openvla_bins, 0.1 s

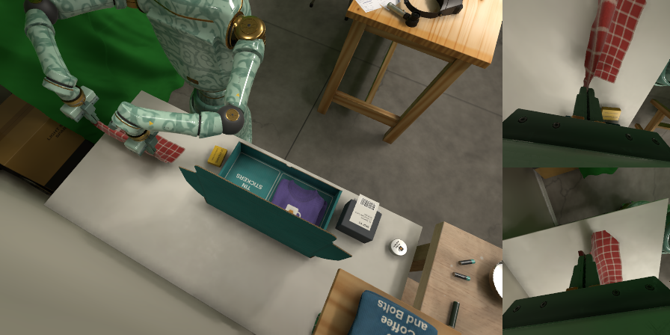R -578 -177 1053, -2 39 92, 48 -81 35, 2. L -350 -62 1008, -2 38 92, 47 -81 35, 2. Base. Camera 1864, 2 -39 -92

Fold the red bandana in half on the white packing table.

125 135 127 128 128 128 0 126 135 127 128 128 128 0 128 128 128
